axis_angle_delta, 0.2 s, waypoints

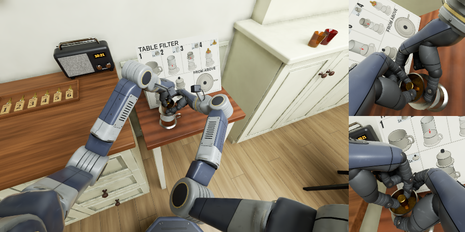R 577 22 122, -3 82 -57, 100 4 0, 52, tips 15 13 124, 24 79 125, 6 80 125, -10 43 56, -22 42 51. L 577 26 140, 0 0 -100, -83 56 0, 3, tips 17 -34 124, 16 -59 126, 6 -46 63, -10 -43 56, -22 -42 51. Base. Camera 110 0 631, 62 -1 -78, -1 -100 0

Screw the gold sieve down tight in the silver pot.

right position: 0.0 0.0 0.0; rotation: -0.15 -0.27 0.95 0.1; gripper: 3.7; thumb: 0.1 3.8 -1.0; index: -0.2 -2.0 -0.4; middle: -0.1 -2.1 -0.6; ring: 0.0 0.0 0.0; little: 0.0 0.0 0.0
left position: 0.0 -0.1 0.0; rotation: -0.02 0.03 -1.00 2.0; gripper: 0.0; thumb: 0.2 -3.4 -1.7; index: 0.7 3.5 -1.9; middle: 0.0 0.0 0.0; ring: 0.0 0.0 0.0; little: 0.1 0.1 0.1
base: 0.0 0.0 0.0
